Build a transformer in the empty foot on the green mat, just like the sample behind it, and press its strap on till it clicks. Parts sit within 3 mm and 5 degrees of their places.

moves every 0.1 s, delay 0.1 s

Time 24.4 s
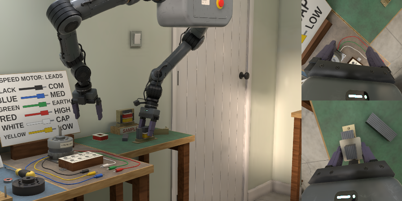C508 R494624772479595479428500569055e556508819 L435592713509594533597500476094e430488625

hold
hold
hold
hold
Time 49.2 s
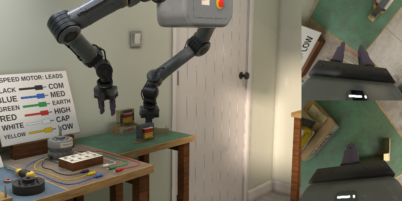C508 R497625814493595530597500522001e563515815 L455590733502594534594510467048e426497642

R481468480488493503500 L517489518503512513500
R478470475485491503500 L516489517503512514500
R478471474484491503500 L516489517502512514500
R478471476485491503500 L517489518502512513500
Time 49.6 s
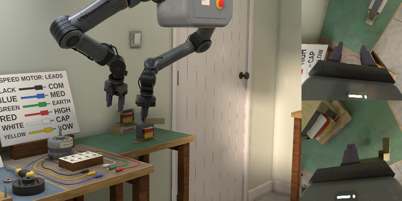C508 R490611806487598513595508531001e565511820 L462585740489592539582530452054e427502649

R478471476485490504500 L517489518503512513500
R478471474484490504500 L517489517503512513500
R479471475484491503500 L518488518503512513500e494496533
R479470475485491503500 L517488518503511513500e491488545
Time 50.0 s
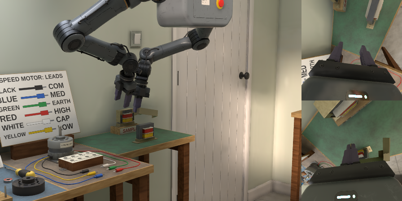C508 R481599795481598488589522541001e562508822 L469580748479587545564547439054e427505658

R478470476485491504500 L516488518502511513500e491484552
R479470476485491504500 L517489517502512513500
R480471476485491503500 L517489518502512513500
R483474480487492502500 L517488517502512513500
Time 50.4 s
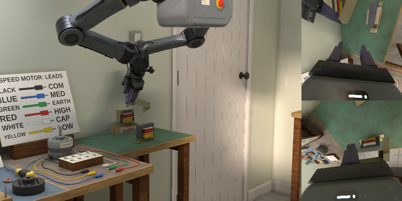C508 R472586784480591464581536546001e556505821 L477575756471580552542560432054e424498680

R487480484490494502500 L518488517503512513500
R493489491495497502500 L518488518503512513500
L517490518502511513500
L511497517501508510500
